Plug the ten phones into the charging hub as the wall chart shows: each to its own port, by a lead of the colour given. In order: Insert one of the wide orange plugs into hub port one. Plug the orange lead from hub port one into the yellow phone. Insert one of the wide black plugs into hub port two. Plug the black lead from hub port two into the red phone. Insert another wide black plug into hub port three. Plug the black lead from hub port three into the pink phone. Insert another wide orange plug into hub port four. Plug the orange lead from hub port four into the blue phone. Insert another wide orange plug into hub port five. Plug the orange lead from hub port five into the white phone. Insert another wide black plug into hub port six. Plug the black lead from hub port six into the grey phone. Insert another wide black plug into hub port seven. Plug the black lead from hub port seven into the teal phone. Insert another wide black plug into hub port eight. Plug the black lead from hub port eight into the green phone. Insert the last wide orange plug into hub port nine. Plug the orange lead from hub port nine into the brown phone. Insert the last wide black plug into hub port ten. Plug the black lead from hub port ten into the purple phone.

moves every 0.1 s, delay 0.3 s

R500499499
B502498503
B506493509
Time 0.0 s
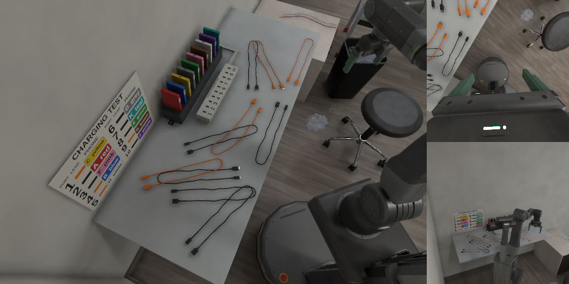C563 R627674413500600500595500532110e626587325

B512486518
R501501501 B518479527
B524473536
B529468544
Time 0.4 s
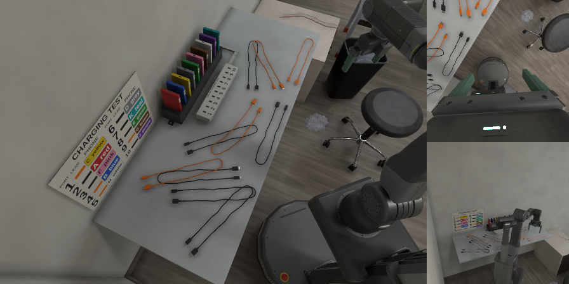C563 R626673415500600500594500534110e627587326

B534464551
B538459557
B542456561
B545453565
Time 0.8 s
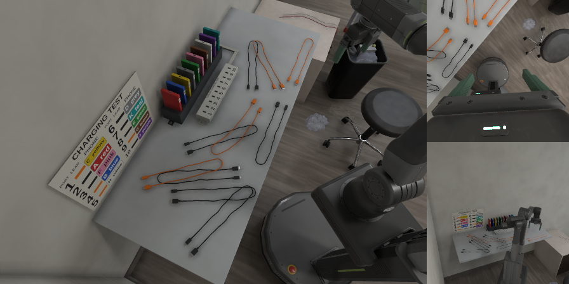C563 R619674428500600500589500545110e630587338

B547452568
B547451570
B547451569
B547451568
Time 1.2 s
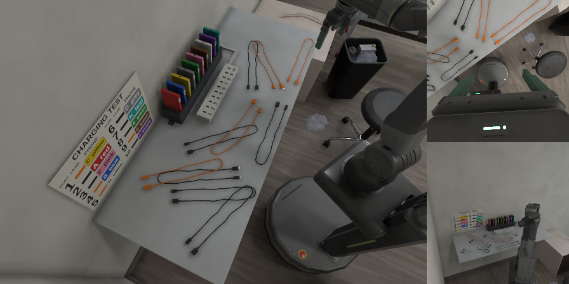C563 R604674447500600500579500561110e632587360

B545453565
B542456562
B538459557
B534463551
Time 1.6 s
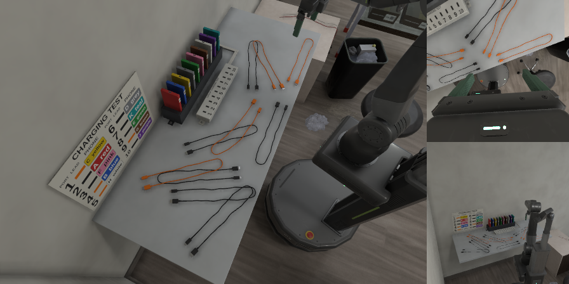C563 R583674464500600500564500577110e629587385

B530468544
B524474537
B518479529
B513485519
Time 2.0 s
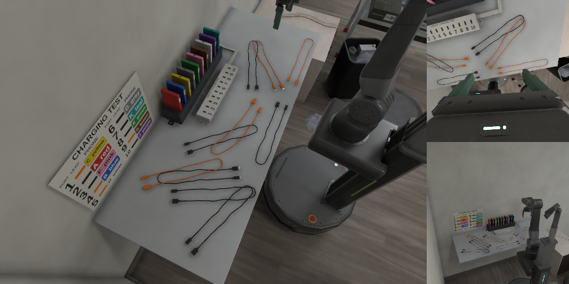C563 R565674475500600500550500586110e623587405

B507492510
hold
hold
hold
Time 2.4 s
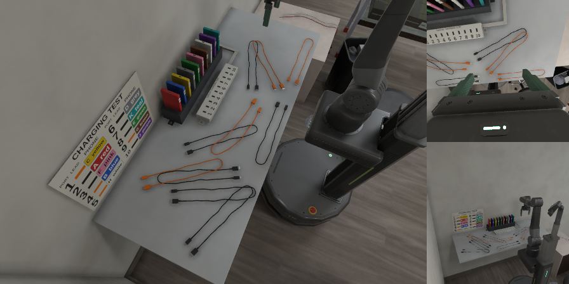C563 R556674478500600500544500590110e618587415

hold
hold
hold
hold
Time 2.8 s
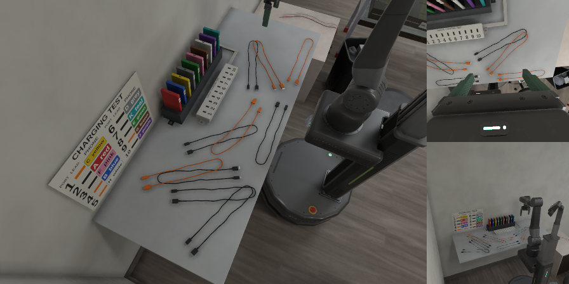C563 R555674478500600500543500590110e618587415

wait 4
R499506492499497498460
R497514483498492495460
R494525472497484489460
R493534462496476484500
R492536460497472480460
R492534462498470478460
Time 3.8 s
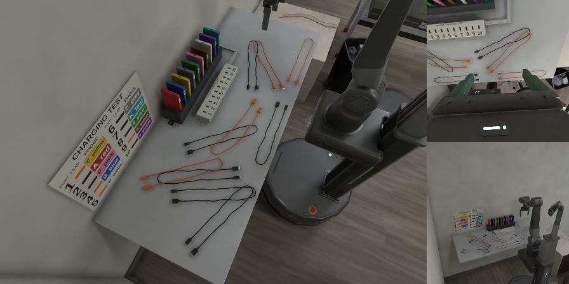C563 R555677474504600498538500592110e616588415

R492532464501469478464
R494530465504469479500
R495529465506469479500
R494530466508470480500
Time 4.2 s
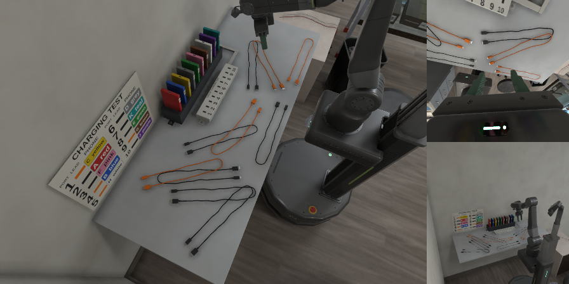C563 R551692458533594501498499600046e600592415

R493532465511470482500
R493533463513469483500
R493536460514470485500
R493538460514473488500
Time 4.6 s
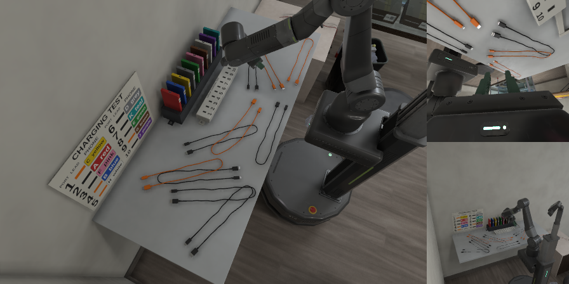C563 R547705443555578530452500588032e582600405

R496537471510482493500
R501533485505491497500
R504525499
R505517505
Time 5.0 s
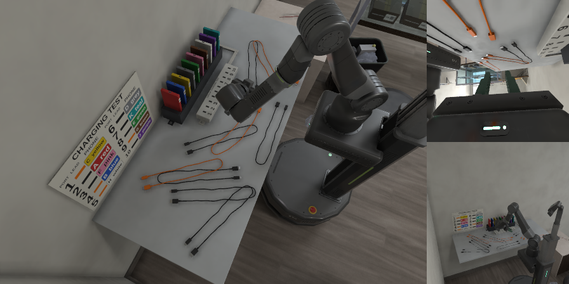C563 R543721426548554569418500557032e566614384

R504510506
R503506504
hold
hold
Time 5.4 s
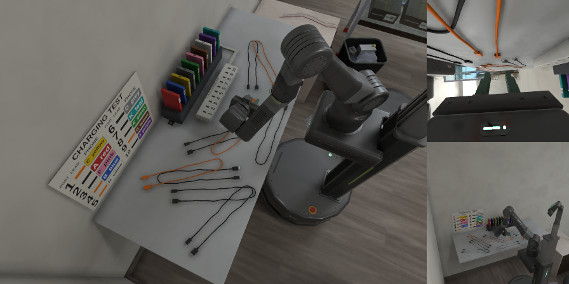C563 R544733423544549575414500551032e559623378

hold
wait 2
R502499501
hold
hold
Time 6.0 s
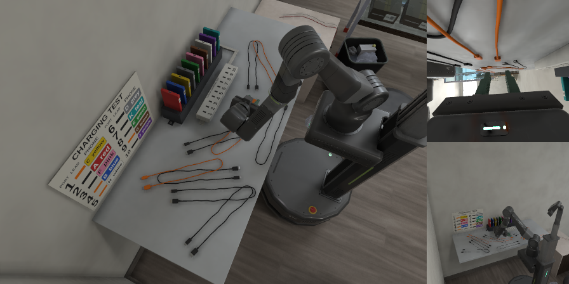C563 R544735424544550575414500551032e558623378

hold
R502503503500500500493
R503508505
R504511507500501500500
R505513507
R505513507500501501500
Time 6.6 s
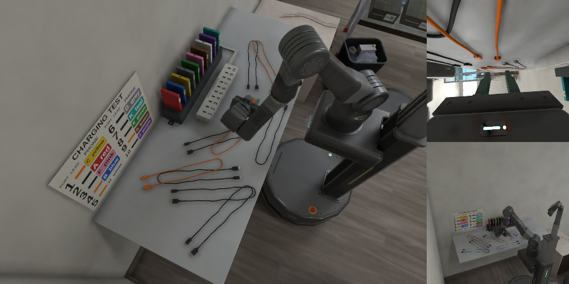C563 R544735424544550575414500551032e558624378

R504511506
R504508505
R503505503
hold
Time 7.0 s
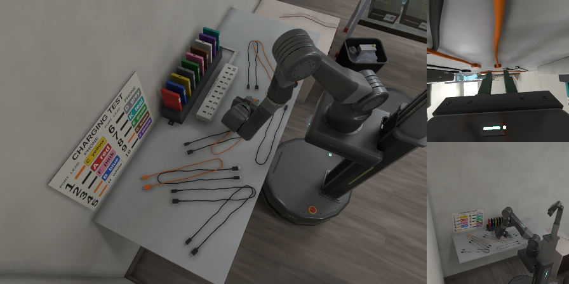C563 R546741427545550574415500552025e554627379

R501500501
R501499501500500500475
hold
hold
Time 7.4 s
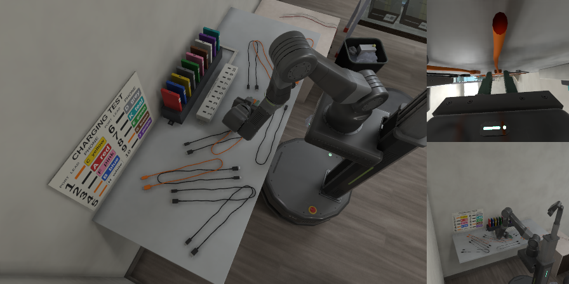C563 R547744428545550574415500552025e553629380

hold
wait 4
R501494500
R499486498499500501500
R496475494494499503500
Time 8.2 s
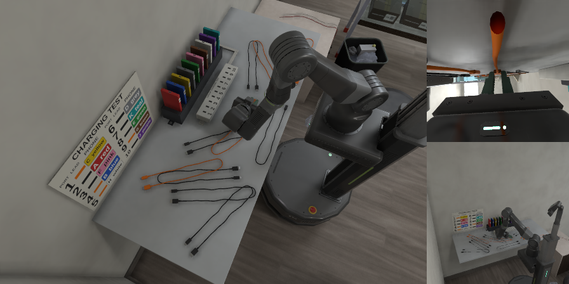C563 R547744428545550574415500552014e553629380

R492468489488498507500
R483472481479496512500
R473479474471495515500
R469485472467495517500
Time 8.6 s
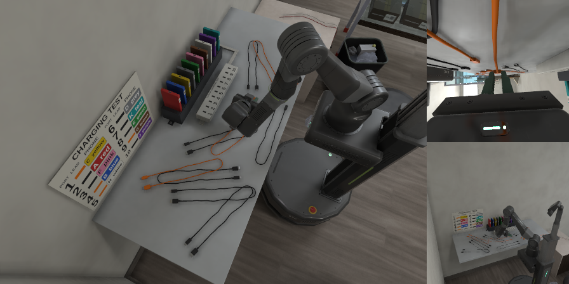C563 R545736426542556571414500551014e557623381

R470488473466495517500
R471488473465496516500
R471489473465497516500
R470491474465498516500
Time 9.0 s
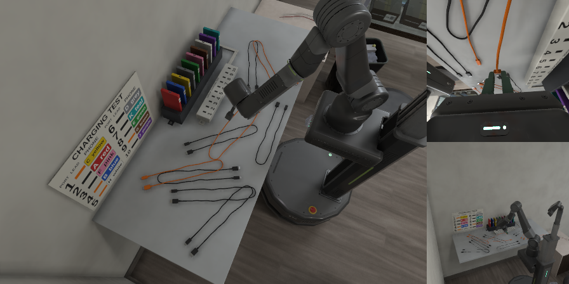C563 R533727415521589542411500545014e576605387

R470493476465499515500
R472502486467500514500
R474512496471500512500
R476517504479500509500
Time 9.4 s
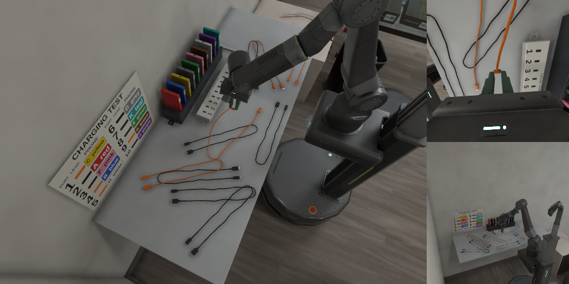C563 R520723404496600492409500541014e585598396

R477517509488500505500
R480512509495500502500
R483506508
R489503506
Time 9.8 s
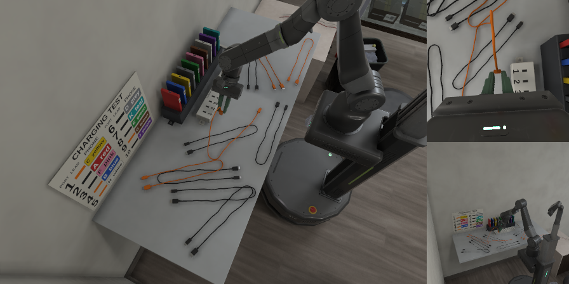C563 R508728403480588457409499541014e578603407

R493502504
hold
hold
hold
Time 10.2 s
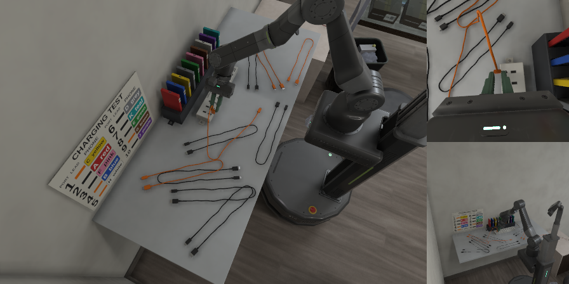C563 R501731406480587455409500541014e571608411

R501499500
hold
hold
hold
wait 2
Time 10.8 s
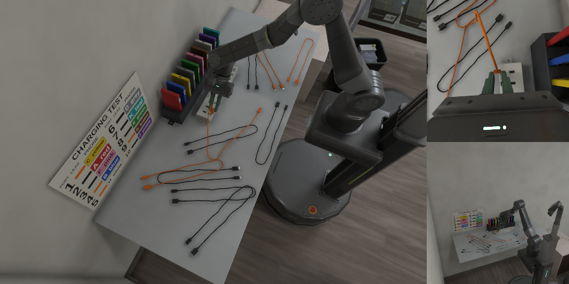C563 R500731406479587455409500541014e570609411

R495501503499500501500
R488502506499501501500
R486502508499501501500
R487500507
R491500505
R494500504
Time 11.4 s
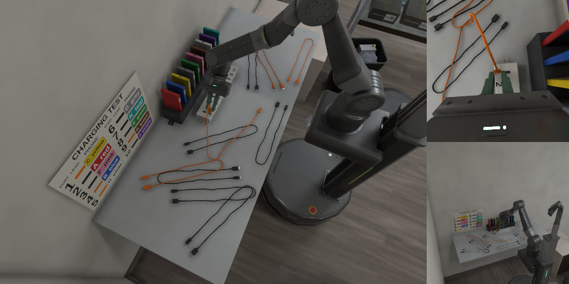C563 R496732408478586454409499541014e568610412

R496500502500500501500
R498502501
R500503500
R501504500
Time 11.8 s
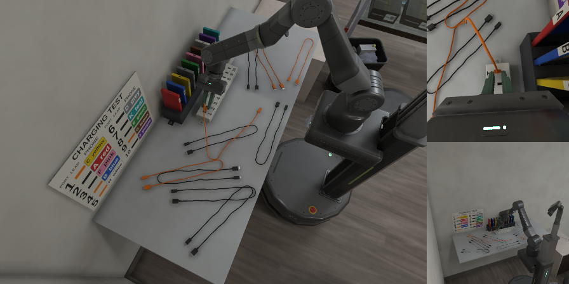C563 R492732410478586454409499542014e566613414

R502506500
R502508500
R501509500
R501510500
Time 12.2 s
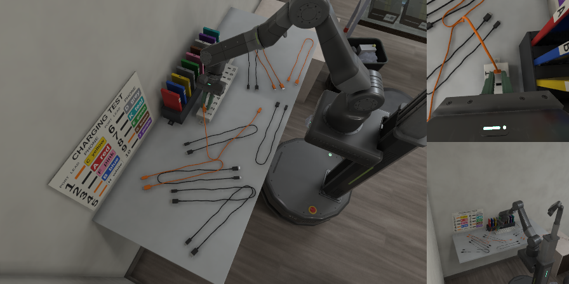C563 R492734410477586454409498541014e564614414

R501509500
hold
R502502500
R502498500
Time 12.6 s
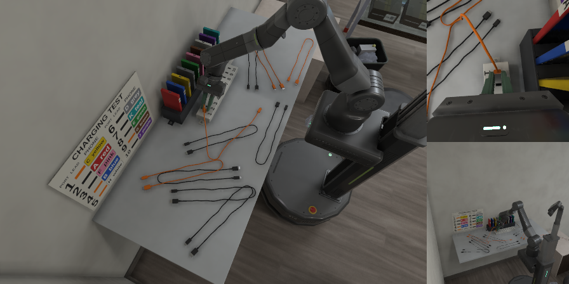C563 R492736410477585453409498541014e563615415

hold
hold
R502498500500500500510
R502498500500500500509
hold
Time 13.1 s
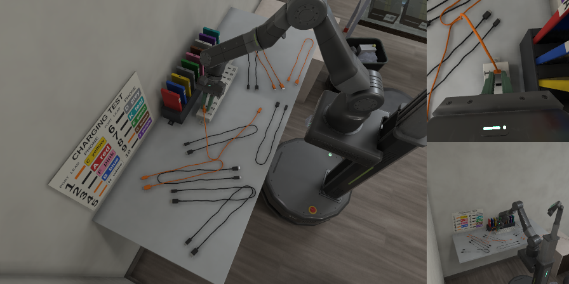C563 R492736410477586454409498542014e563615414

hold
hold
R501495503499500499500
R503489506
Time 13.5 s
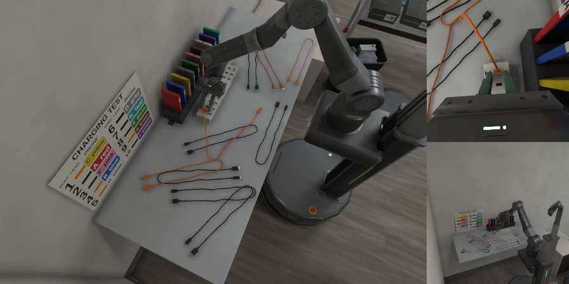C563 R492735410477586454409498542023e564615414

R505478511502500498500
R508467516506500496500
R515463517516500492500
R523466515527501488500
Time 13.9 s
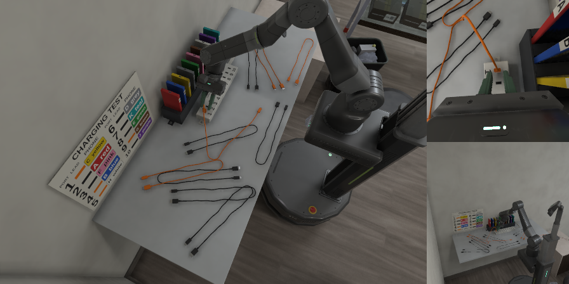C563 R492733411478586453409499542023e565614415

R532479506533501485500
R541496497535502484500
R544507492536502484500
R544510491536502483508
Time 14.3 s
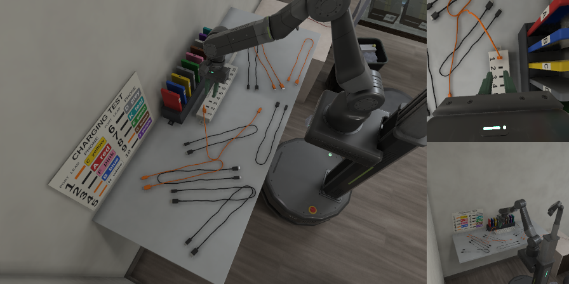C563 R499719418489596475409501542023e575605409

R545511491536503483500
R546512490536503482500
R550512489534503482500
R554513488532503482500
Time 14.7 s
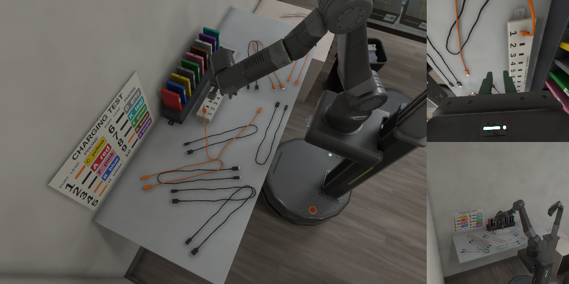C563 R517720416514595526411501545023e578603394

R548516493525502486500
R537520500514501492500
R525520505506501496500
R514517507
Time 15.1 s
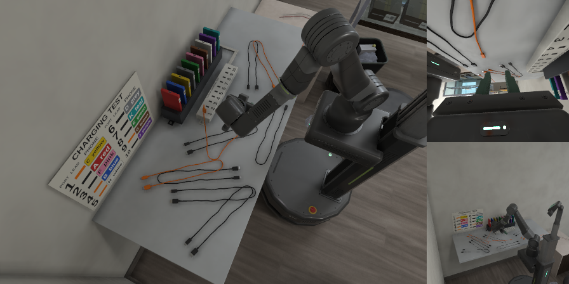C563 R538725410539563567413500550031e569613376

R506513506
R503508504
R502503502
hold
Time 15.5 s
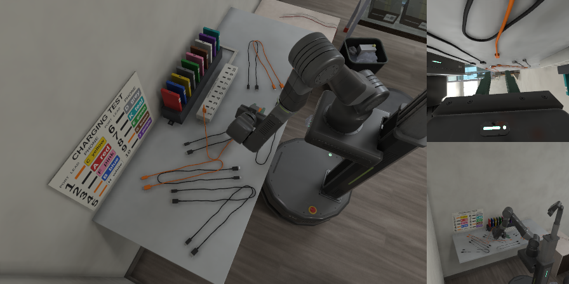C563 R549733411544550575414500551031e563621369

hold
R501503502500500500489
R502507504
R503511506
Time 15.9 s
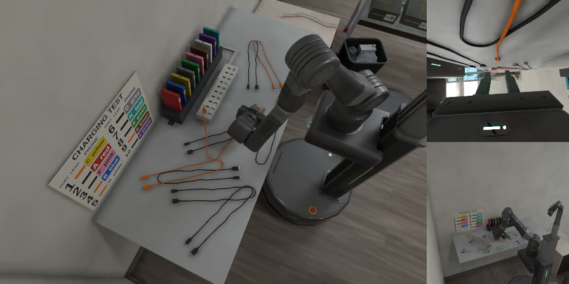C563 R550736412544550575414500551031e562623369

R504513507
R504512507
R504511506
R503508505
